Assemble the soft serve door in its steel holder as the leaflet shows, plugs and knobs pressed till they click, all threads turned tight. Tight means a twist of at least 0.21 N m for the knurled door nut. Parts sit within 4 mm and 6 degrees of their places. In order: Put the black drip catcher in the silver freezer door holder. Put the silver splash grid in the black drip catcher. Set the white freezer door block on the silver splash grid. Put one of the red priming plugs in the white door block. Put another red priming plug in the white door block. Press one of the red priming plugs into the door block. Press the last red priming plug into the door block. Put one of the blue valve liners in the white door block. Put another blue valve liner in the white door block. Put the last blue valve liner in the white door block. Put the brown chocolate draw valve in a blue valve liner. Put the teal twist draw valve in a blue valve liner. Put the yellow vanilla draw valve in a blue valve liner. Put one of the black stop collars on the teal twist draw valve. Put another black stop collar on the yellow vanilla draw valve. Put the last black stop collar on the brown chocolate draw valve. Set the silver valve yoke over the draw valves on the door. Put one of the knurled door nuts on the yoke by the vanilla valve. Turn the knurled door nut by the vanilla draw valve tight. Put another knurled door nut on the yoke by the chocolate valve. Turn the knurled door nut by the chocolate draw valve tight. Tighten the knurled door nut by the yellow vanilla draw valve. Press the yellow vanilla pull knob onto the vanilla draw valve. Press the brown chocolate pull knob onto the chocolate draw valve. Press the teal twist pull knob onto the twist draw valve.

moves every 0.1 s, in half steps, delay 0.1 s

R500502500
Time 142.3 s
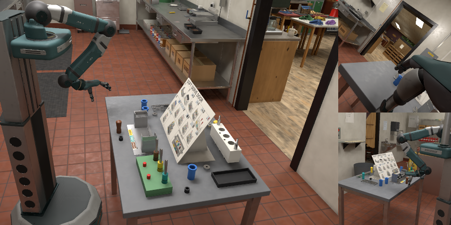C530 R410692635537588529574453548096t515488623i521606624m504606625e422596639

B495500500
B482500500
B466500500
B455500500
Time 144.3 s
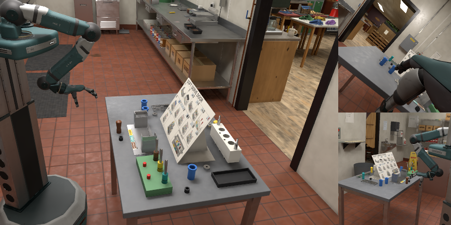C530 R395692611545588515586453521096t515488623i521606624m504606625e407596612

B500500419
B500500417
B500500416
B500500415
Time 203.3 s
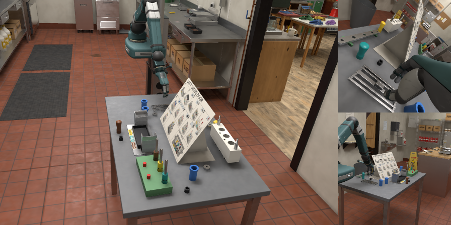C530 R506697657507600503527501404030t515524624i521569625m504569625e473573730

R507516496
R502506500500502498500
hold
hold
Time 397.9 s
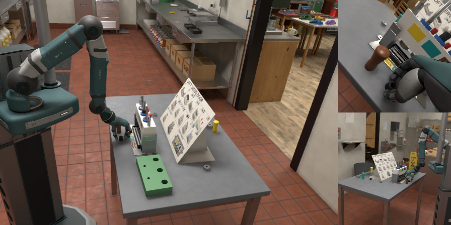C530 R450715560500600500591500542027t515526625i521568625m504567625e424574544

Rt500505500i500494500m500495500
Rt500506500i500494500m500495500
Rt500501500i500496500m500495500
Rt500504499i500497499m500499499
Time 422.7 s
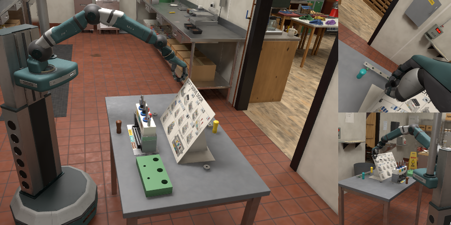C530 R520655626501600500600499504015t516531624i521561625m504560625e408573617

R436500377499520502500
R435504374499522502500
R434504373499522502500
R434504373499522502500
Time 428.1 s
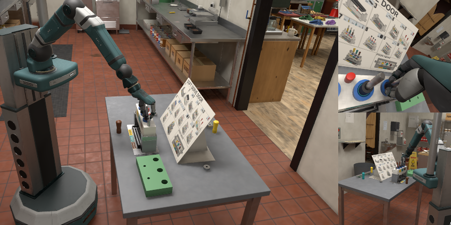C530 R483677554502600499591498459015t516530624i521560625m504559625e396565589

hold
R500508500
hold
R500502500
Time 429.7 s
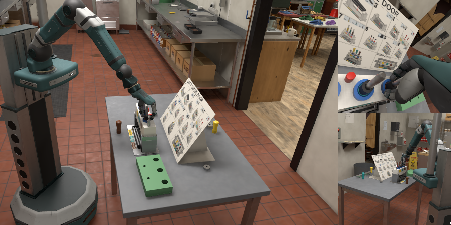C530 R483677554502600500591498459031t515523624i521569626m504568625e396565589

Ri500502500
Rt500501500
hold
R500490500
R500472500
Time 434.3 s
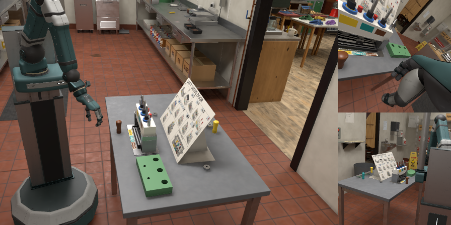C530 R418686547503600499579497439048t515515624i521578625m504578625e369552580

B500500446
B500500454
B500500464
B500500475
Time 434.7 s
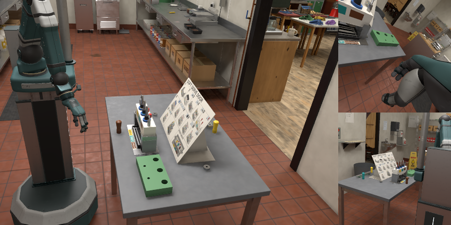C530 R406686533502600499569497428048t515515624i521578625m504578625e362552574

R500502502 B500500486
B498500495
B488500499
B473500500
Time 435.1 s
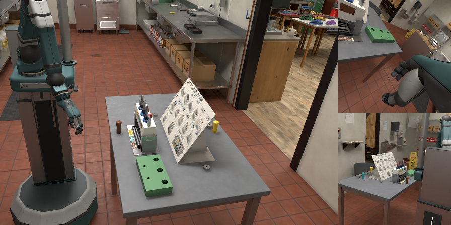C530 R403686531502600499566497425048t515515624i521578625m504578625e360552572

B458500500
R499498506 B448500500
R500500502500500500500 B443500499
B444500499
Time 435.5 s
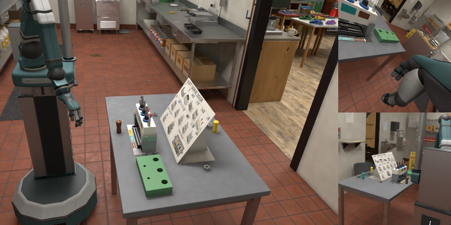C530 R398686549502600499566497425048t515515624i521578625m504578625e355552588

B450500499
B460500499
B473500499
B488500499
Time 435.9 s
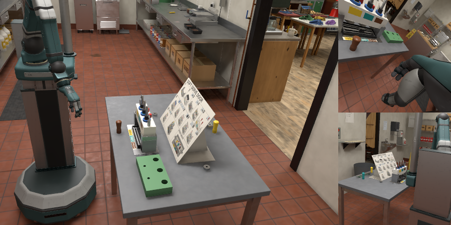C530 R392686568502600498566497425048t515515624i521578625m504578625e350552608

B496500496
B495500490
B489500483
B483500476
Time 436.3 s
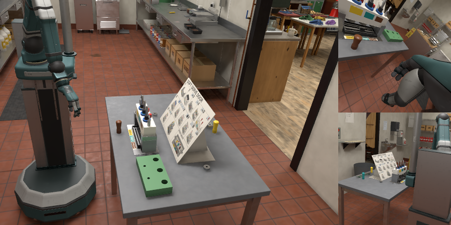C530 R390686569502600499565498424048t515515624i521578625m504578625e348552611

R499500502 B479501468
B475501461
R498502499 B471501456
B466501451
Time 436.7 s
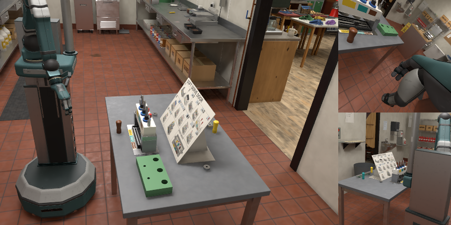C530 R378686571502600499557498418048t515515624i521578625m504578625e342552617

B462502444
B459502438
B456503434
B453503430
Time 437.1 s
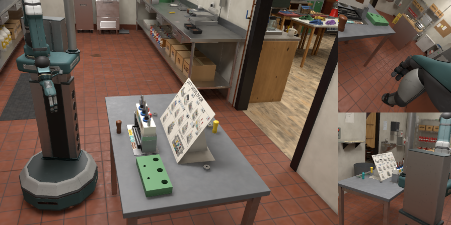C530 R360686578502600498542498409048t515515624i521578625m504578625e332552629

B450503427
R498502501 B448504423
B446504419
B445504418
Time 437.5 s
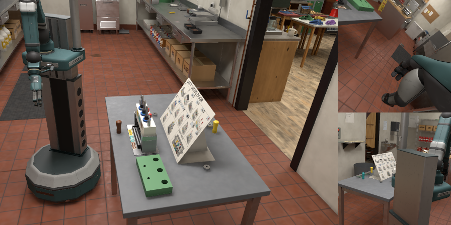C530 R337686592501600498520498402048t515515624i521578625m504578625e321552646

B444505417
B442505414
B442505415
B442505415
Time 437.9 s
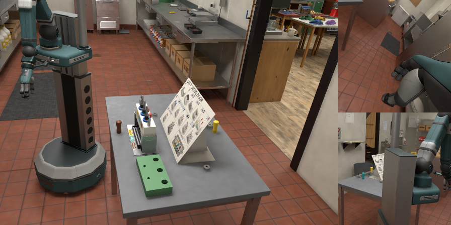C530 R316686612501600498496498400048t515515624i521578625m504578625e315552669

B443505416
B443505417
B444505419
B446505421
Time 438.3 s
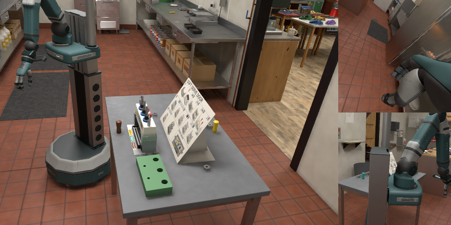C530 R301686638500600497470498405048t515515624i521578625m504578625e314552693

B448504424
B451504428
B453504431
B456504435
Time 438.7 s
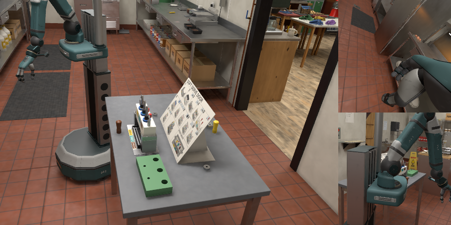C530 R294686663499600497450498414048t515515624i521578625m504578625e319552714

B459503441
B463503447
R500502498 B466502452
B470502458
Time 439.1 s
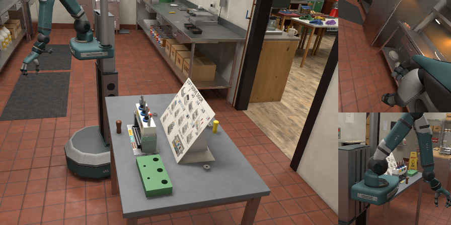C530 R292686684499600498435498424048t515515624i521578625m504578625e326552730

B475502465
B480501472
B484501479
B488501484
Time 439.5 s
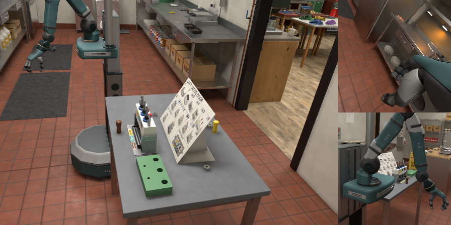C530 R293686696499600498427497431048t515515624i521578625m504578625e332552739

R500502500 B493501490
hold
hold
hold
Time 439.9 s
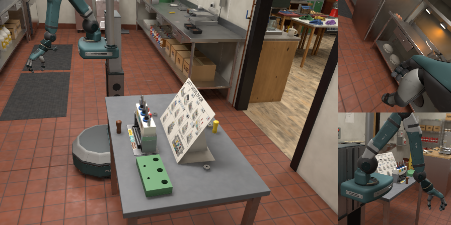C530 R294686698499600498426498433048t515515624i521578625m504578625e335552742

hold
hold
hold
hold
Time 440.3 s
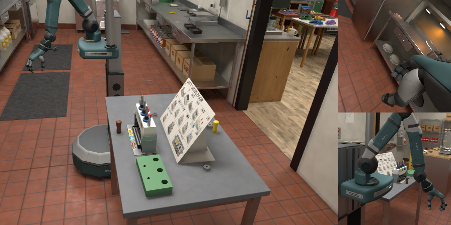C530 R293686698499600498426498433048t515515624i521578625m504578625e334552742

hold
B500500500
B498500500
B493500500
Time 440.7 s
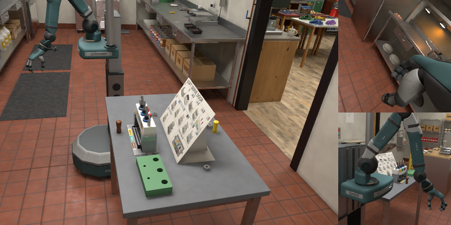C530 R293686699499600498426498433048t515515624i521578625m504578625e334552742

B486500501
B479500504
B472500506
B465499507
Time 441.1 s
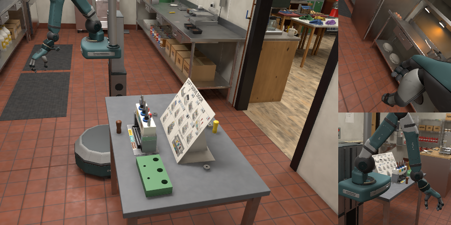C530 R299686702499600498425498434048t515515624i521578625m504578625e339552744

B459499507
B453499506
B447499504
B442499504
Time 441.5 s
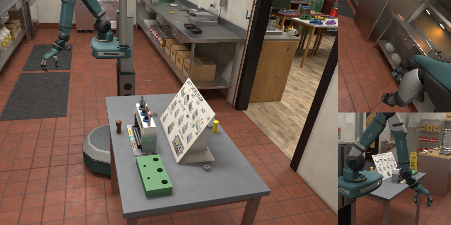C530 R316686706499600498425498434048t515515624i521578625m504578625e355552748

B438499503
B435498502
B431498501
B429499499
